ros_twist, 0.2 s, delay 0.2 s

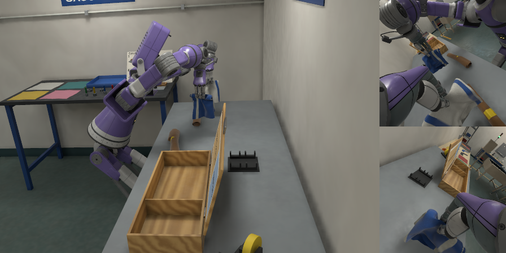R 453 -72 1098, 0 17 -98, 0 -98 -17, 0, tips 14 38 124, 19 54 126, 4 52 126, -13 48 122. L 443 217 1098, 0 0 -100, 0 100 0, 0, tips 16 -38 125, 21 -53 126, 5 -50 126, -12 -47 122. Base. Camera 691 -1826 1628, -17 92 -37, 99 15 -6

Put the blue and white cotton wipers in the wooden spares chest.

right_twist: {linear: {x: 0.000, y: 0.000, z: 0.000}, angular: {x: 0.00, y: 0.00, z: 0.00}}
right_gripper: {position: 0.000}
right_thumb: {thumb_x: 0.000, thumb_y: 0.000, thumb_z: 0.000}
right_index: {index_x: 0.000, index_y: 0.000, index_z: 0.000}
right_middle: {middle_x: 0.000, middle_y: 0.000, middle_z: 0.000}
right_ring: {ring_x: 0.000, ring_y: 0.000, ring_z: 0.000}
left_twist: {linear: {x: 0.000, y: 0.000, z: 0.000}, angular: {x: 0.00, y: 0.00, z: 0.00}}
left_gripper: {position: 0.000}
left_thumb: {thumb_x: 0.000, thumb_y: 0.000, thumb_z: 0.000}
left_index: {index_x: 0.000, index_y: 0.000, index_z: 0.000}
left_middle: {middle_x: 0.000, middle_y: 0.000, middle_z: 0.000}
left_ring: {ring_x: 0.000, ring_y: 0.000, ring_z: 0.000}
cmd_vel: {linear: {x: -0.010, y: -0.140}, angular: {z: 0.01}}
